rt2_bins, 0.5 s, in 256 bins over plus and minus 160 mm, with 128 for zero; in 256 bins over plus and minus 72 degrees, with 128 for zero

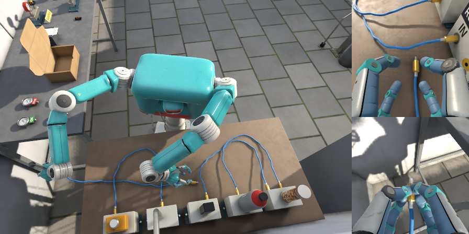R 546 -562 62, -5 -76 -65, -67 51 -54, 7, tips 0 -4 121, 6 0 122, 0 17 122, -14 0 122. L 482 123 69, -14 74 -66, 61 59 53, 46, tips 0 30 123, 29 0 123, 0 -29 123, -30 0 123. Base. Camera 705 107 1036, -49 -7 -87, -14 99 0

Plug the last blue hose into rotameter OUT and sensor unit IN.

0 128 128 128 128 128 128 255 128 128 128 128 128 128 128 128 128 128 128 128 132 145 111 128 128 127 187 128 121 127 120 128 127 128 135 127 134 128 127 128 128 128
